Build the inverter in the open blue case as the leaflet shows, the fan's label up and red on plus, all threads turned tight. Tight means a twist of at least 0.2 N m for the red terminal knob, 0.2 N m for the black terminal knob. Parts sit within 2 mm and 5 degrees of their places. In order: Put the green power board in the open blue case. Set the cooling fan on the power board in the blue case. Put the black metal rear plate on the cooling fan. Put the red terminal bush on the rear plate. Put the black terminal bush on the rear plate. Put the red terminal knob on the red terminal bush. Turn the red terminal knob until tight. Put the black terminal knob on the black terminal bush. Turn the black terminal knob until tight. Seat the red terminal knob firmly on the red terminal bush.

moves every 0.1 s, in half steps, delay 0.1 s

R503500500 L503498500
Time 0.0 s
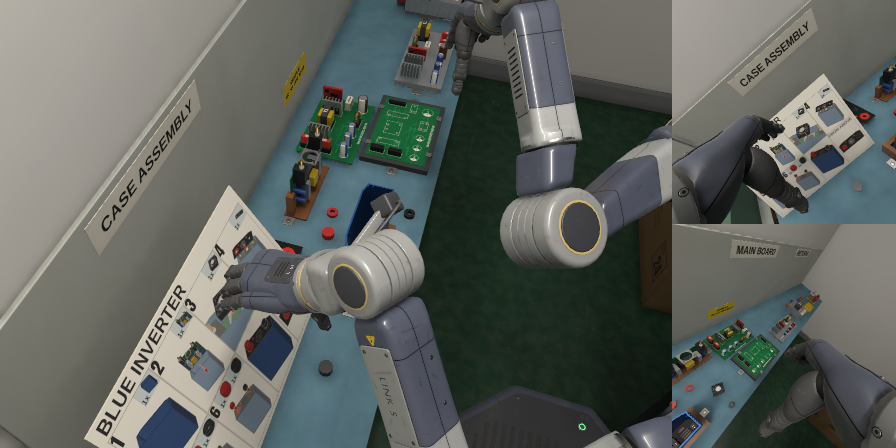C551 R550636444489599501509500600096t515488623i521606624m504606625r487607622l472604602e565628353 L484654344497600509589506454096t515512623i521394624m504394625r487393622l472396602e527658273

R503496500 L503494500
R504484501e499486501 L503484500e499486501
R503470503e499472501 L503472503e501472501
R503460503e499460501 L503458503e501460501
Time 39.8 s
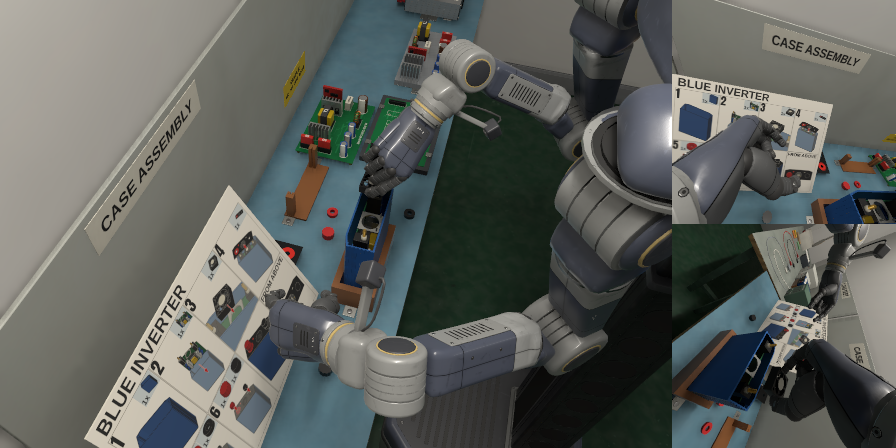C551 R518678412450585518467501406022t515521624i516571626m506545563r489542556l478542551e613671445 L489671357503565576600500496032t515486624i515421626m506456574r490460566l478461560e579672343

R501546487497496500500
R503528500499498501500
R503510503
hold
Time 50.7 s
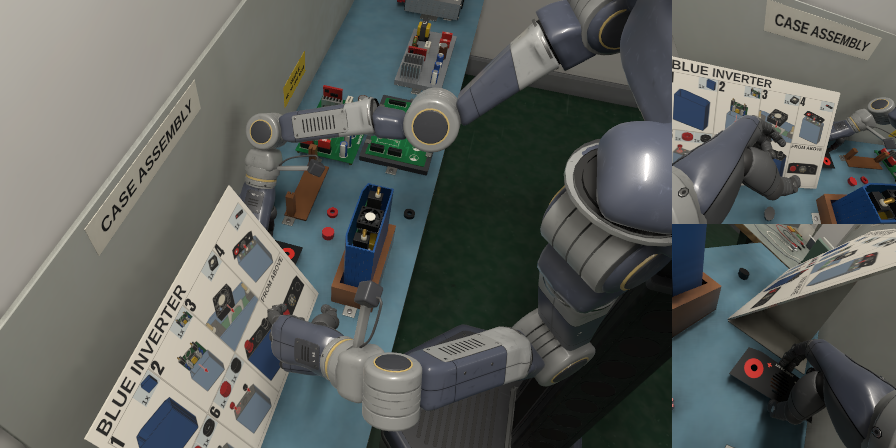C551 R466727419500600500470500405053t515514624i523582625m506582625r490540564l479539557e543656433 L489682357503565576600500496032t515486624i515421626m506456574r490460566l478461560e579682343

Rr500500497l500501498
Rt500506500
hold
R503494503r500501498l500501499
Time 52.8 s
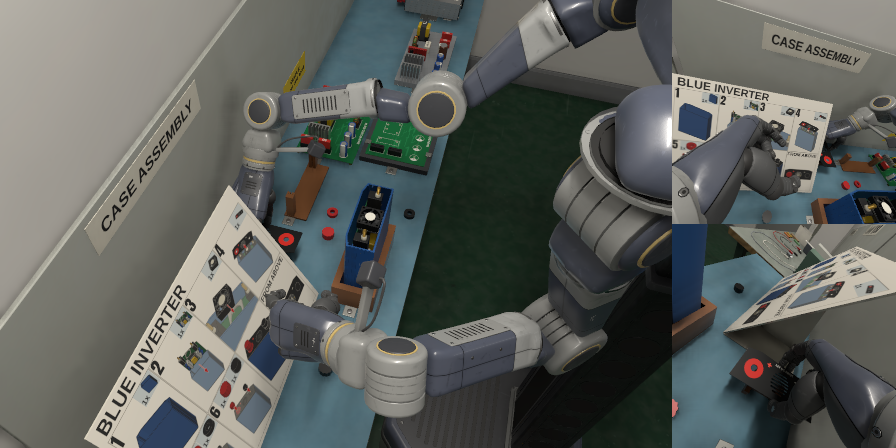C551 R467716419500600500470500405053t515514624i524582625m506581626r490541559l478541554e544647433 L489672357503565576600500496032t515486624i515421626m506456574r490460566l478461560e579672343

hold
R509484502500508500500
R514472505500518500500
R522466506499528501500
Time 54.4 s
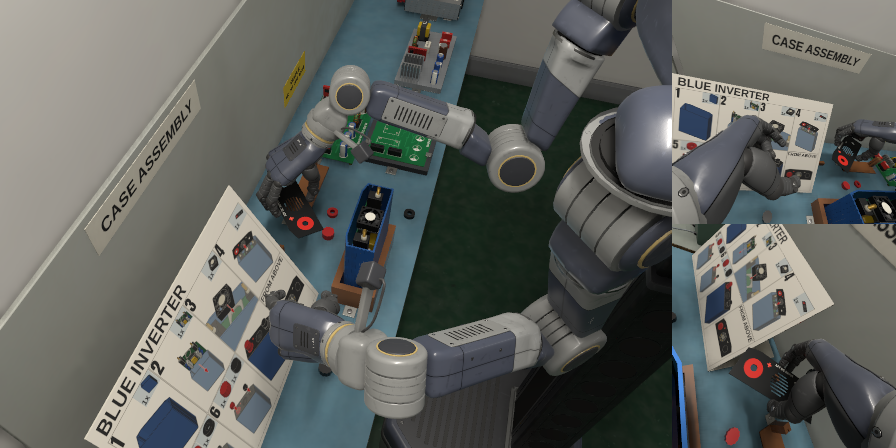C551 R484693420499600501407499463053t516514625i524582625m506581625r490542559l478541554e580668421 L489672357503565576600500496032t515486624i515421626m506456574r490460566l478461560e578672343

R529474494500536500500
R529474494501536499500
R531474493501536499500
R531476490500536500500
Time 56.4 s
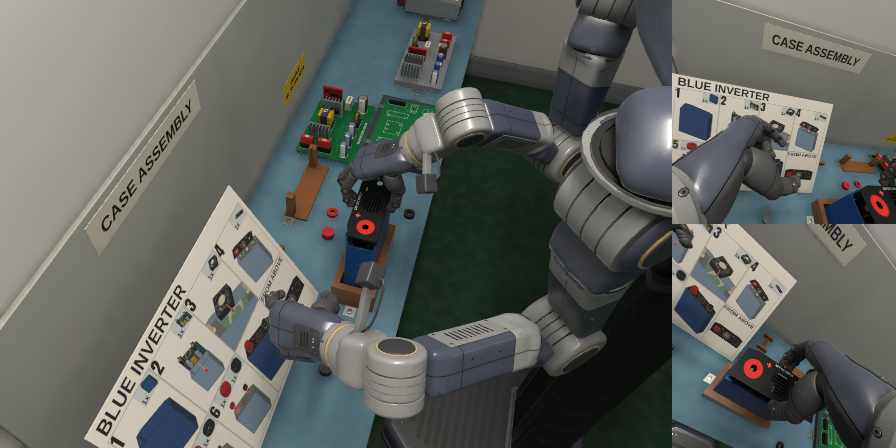C551 R517682409500600501404500528053t515514624i524582625m506581625r490542559l478541554e600673433 L489672357503565576600500496032t515486624i515421626m506456574r490460566l478461560e578672343

R500526503
R501528501
R503524500
R503518500t500504500i500498500m500497500
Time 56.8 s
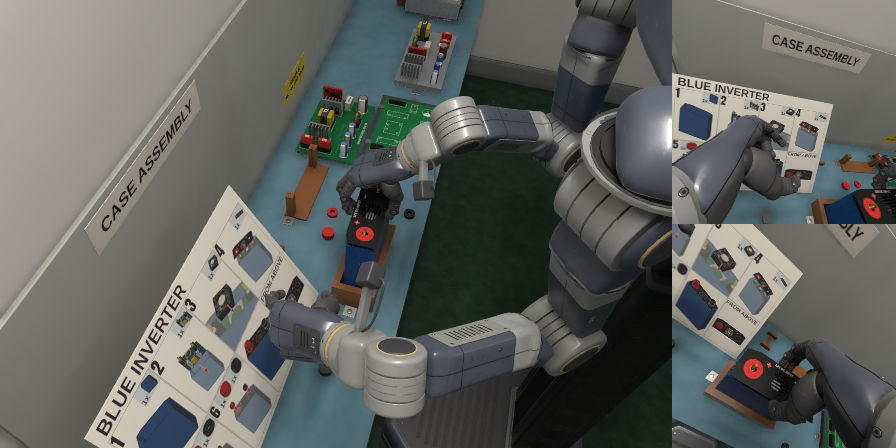C551 R517687409501600500404501528053t515514624i524582625m506581625r490542559l478541554e602673437 L489672357503565576600500496032t515486624i515421626m506456574r490460566l478461560e578672343

Rt500501500i500499500m500499500
Rt500499500i500501500m500501500
R503500500t500498500i500502500m500502500
Rt500496500i500503500m500503500
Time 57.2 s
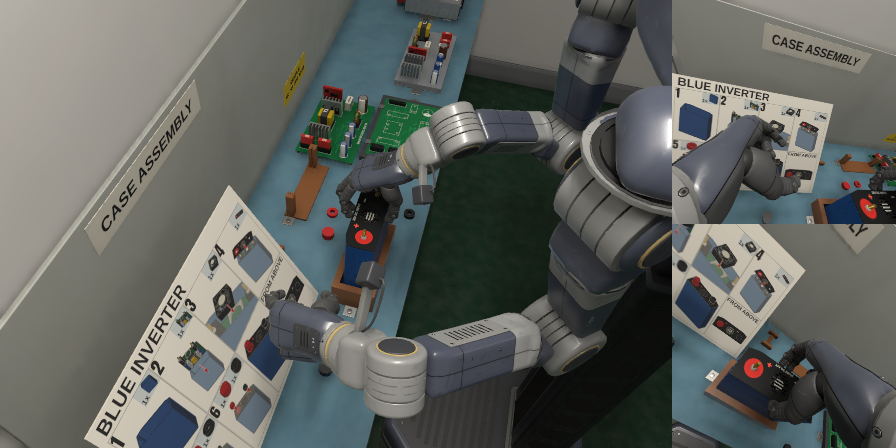C551 R517689409500600500404500528055t515512624i524583625m506583625r490542559l478541554e603673437 L489672357503565576600500496032t515486624i515421626m506456574r490460566l478461560e578672343

Rt500496500i500504500m500504500
Rt500496500m500503500
Ri500501500m500501500r500499503l500500502
Rr500498503
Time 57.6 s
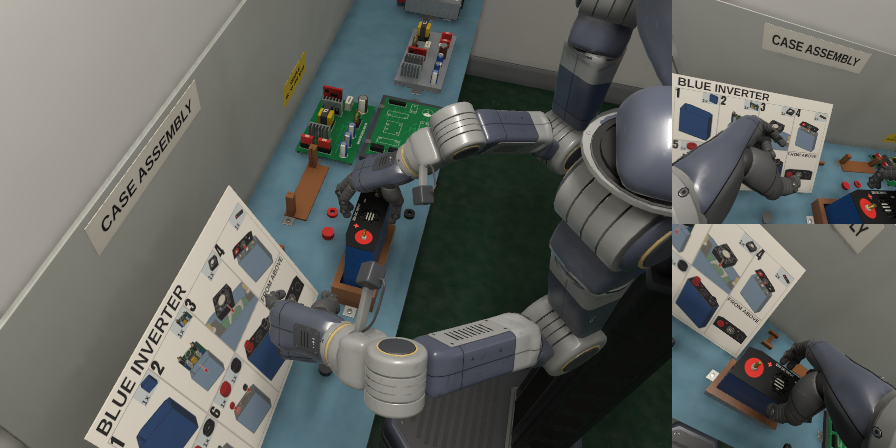C551 R517689409501600500404501528063t515508624i524587625m506586625r490542560l478541554e603673437 L489672357503565576600500496032t515486624i515421626m506456574r490460566l478461560e578672343

Rr500498504
Rr500499503l500500502
hold
Rr500501502l501498503
R503496500r500501502
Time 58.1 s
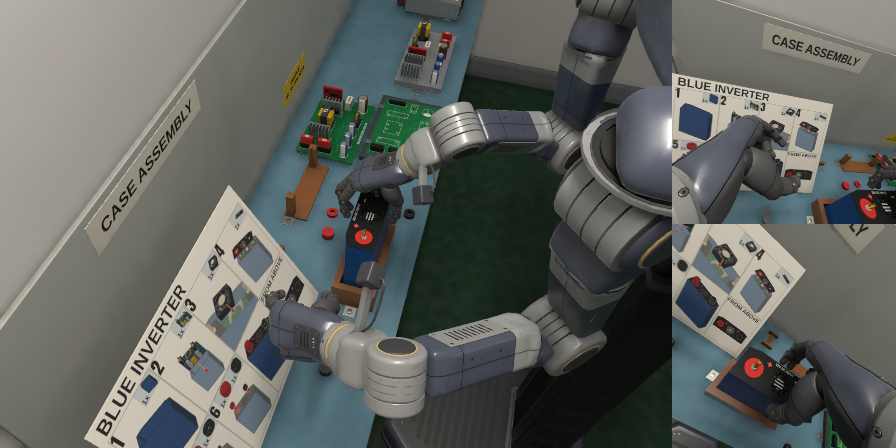C551 R517689409501600500404501528063t515508624i524586625m506586625r490540564l478541557e603673437 L489672357503565576600500496032t515486624i515421626m506456574r490460566l478461560e578672343

R503480500
R503460500l500500501
R501452501
R501454501
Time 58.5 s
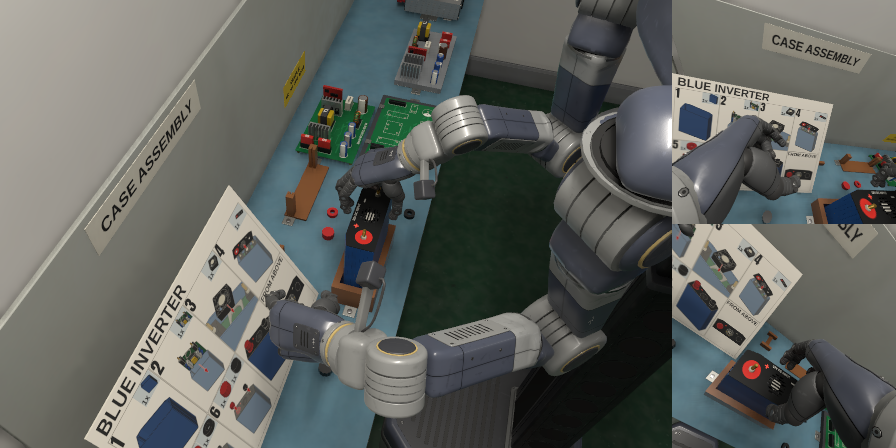C551 R517683409500600500404501528063t515508624i524586625m506586625r490541566l479539559e601673433 L489672357503565576600500496032t515486624i515421626m506456574r490460566l478461560e578672343

R501472501
R503490500
hold
hold
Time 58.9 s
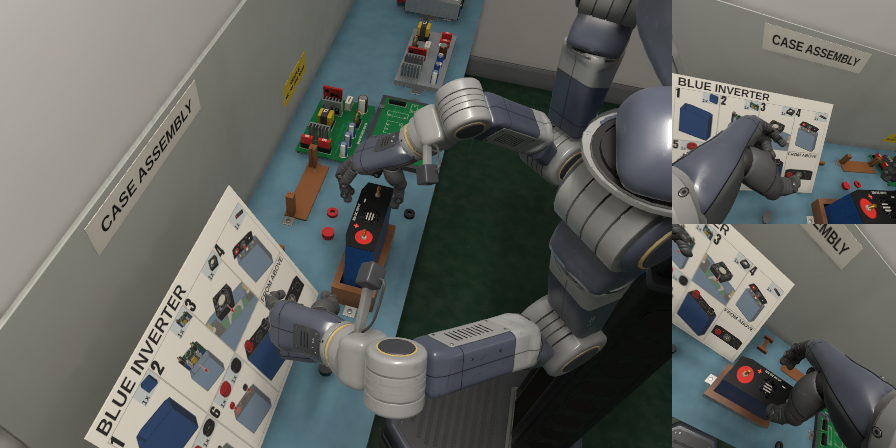C551 R517678409501600500404501528063t515508624i524586625m506586625r490541566l479539560e599673431 L489672357503565576600500496032t515486624i515421626m506456574r490460566l478461560e578672343

hold
Rt500498501i499503501m500495499
Rt500492501i496509501m499479490
Rt500485500i494515500m499465472
Rt501484498i494514498m500465460
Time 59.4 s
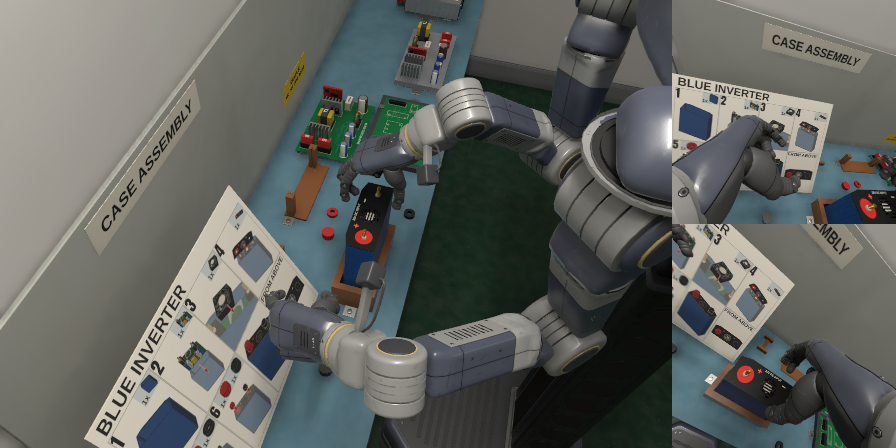C551 R517678409501600500404501528066t515499625i520596626m504564614r490541566l479539560e599673431 L489672357503565576600500496032t515486624i515421626m506456574r490460566l478461560e578672343

Rt500488498i495509498m503480462
hold
Ri499503499m500498493
Rm500500497
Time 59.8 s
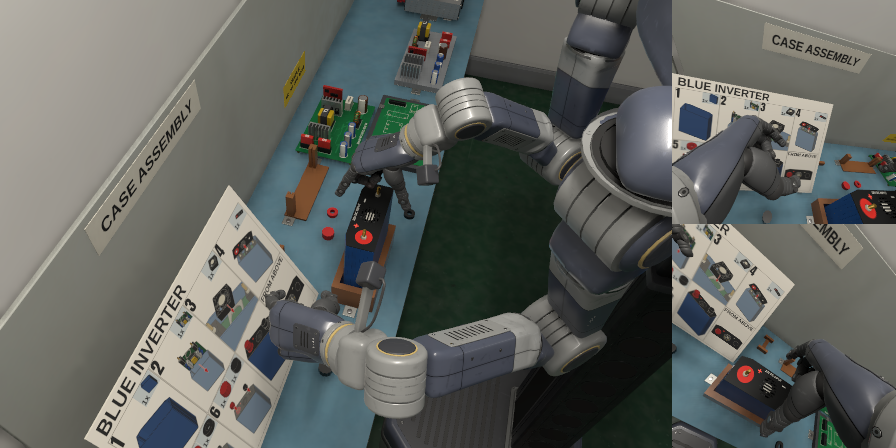C551 R517678409501600500404501528071t515488623i515605624m507544576r490541566l479539560e599673431 L489672357503565576600500496032t515486624i515421626m506456574r490460566l478461560e578672343

hold
R501496501500498500500t501509501i500496501
R499482507500490500500t501516501i500488502
R495466517500480500500t500516498
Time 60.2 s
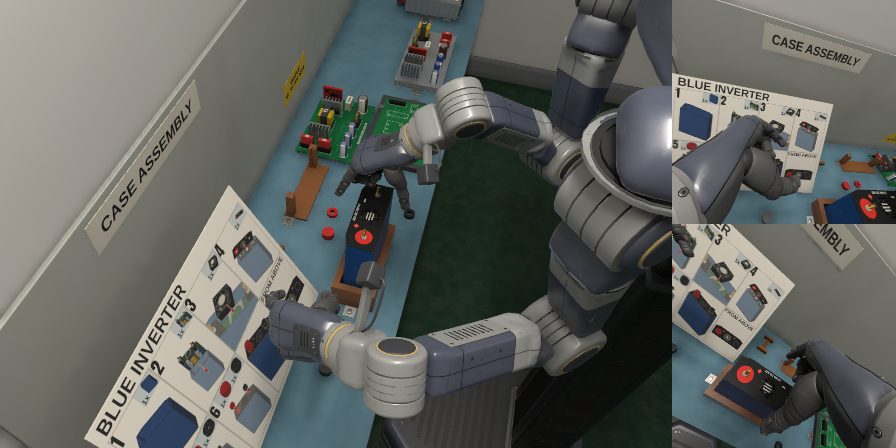C551 R517677410501600500403501525061t515496624i515600625m507544575r490541566l479539560e599672430 L489672357503565576600500496032t515486624i515421626m506456574r490460566l478461560e578672343

R488468535500470500500t500512492i500486495e490496481
R479480551500466500500t500513484i499489490
R475498561499464501500t501510485i500487483
R476514567499464501500t501512490i501489487
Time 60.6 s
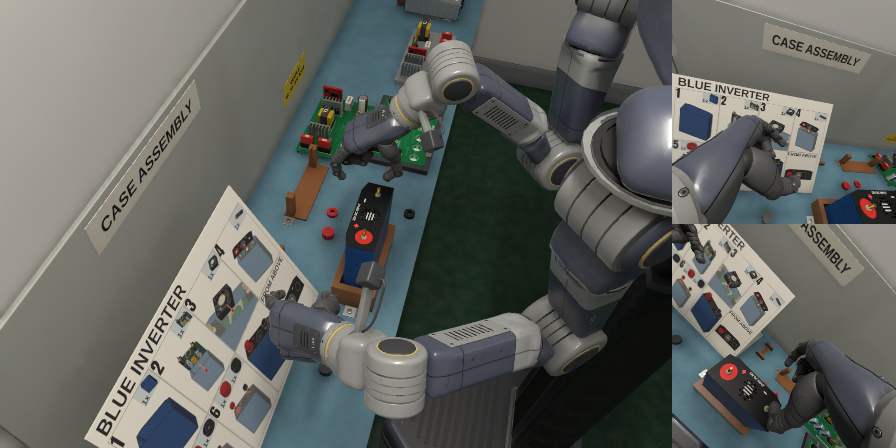C551 R513673419501600500400501501034t516514610i515582615m507544575r490541566l479539560e596672427 L489672357503565576600500496032t515486624i515421626m506456574r490460566l478461560e578672343

R477530565501464501500t500504496i501490492
R478540561501464501500t500505499i500497498
R479550554500464503500t500503500i500496500
R480556549499464501500t500501499i500498499m500500499r500500499l500500499
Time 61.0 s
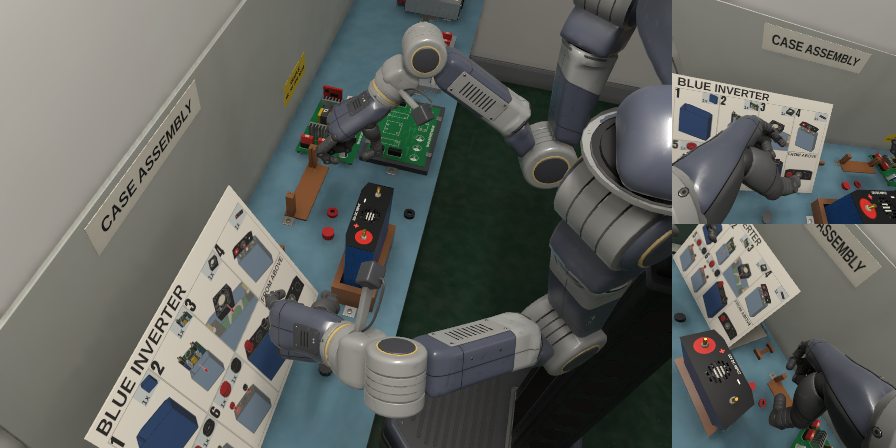C551 R507681432500600500404500474023t516521607i516574608m507544575r490541566l479539560e594672428 L489672357503565576600500496032t515486624i515421626m506456574r490460566l478461560e578672343

R484562545500462500500t501500500i500498500r500499500l501500500
R485568538501464501500t500499500i500498500
R486576533501468501500t500501500i500497500m500500497r500500498l500500498
R489582530501472501500t500501500i500499500m499500500r499500500l499500500
